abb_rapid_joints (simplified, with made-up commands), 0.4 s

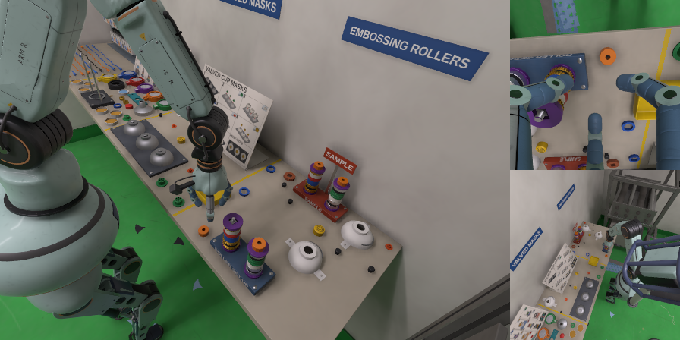R joints 43 16 128 9 30 -106, 263 -258 140, 1 -1 -100, 56 83 -1, 55, tips 0 -35 147, 30 18 147, -31 18 147. Torso joints 288. Base. Camera -3 -640 678, 57 51 -65, 73 -67 11
MoveAbsJ [43.0,16.3,127.8,9.0,30.4,-106.3], v10, fine, tool0;
g_MoveTo 54.7;
Set_thumb [0.0,-35.4,146.5];
Set_index [30.5,17.6,146.8];
Set_middle [-30.7,17.8,146.6];
Set_torso [288.0];
Set_base [0.0,0.0,0.0];

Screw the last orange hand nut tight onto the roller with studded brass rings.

MoveAbsJ [40.0,24.6,132.7,14.8,17.3,-95.1], v200, fine, tool0;
g_MoveTo 54.6;
Set_thumb [0.0,-34.9,146.6];
Set_index [30.2,17.3,147.0];
Set_middle [-30.1,17.5,146.8];
Set_base [0.1,-0.1,0.0];
